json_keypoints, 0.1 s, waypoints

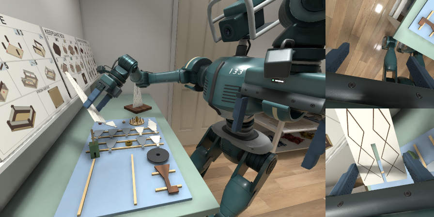R 583 -168 1016, 69 9 -72, -40 -78 -48, 86. L 332 301 1072, 0 0 -100, 0 -100 0, 110. Base. Camera 612 413 1209, -46 -82 -34, -88 48 4
{"right": {"points": [500.1, -178.7, 1102.2, 604.0, -127.1, 1041.3, 561.3, -209.2, 990.5]}, "left": {"points": [331.9, 301.3, 1191.8, 331.9, 235.9, 1072.1, 331.4, 365.9, 1071.5]}, "base": [0.0, 0.0, 0.000]}

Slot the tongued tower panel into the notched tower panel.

{"right": {"points": [501.6, -252.7, 1124.3, 618.8, -215.3, 1084.7, 584.0, -286.3, 1030.6]}, "left": {"points": [331.7, 301.0, 1191.7, 331.7, 235.6, 1072.0, 331.3, 365.6, 1071.5]}, "base": [0.1, 0.2, 0.000]}
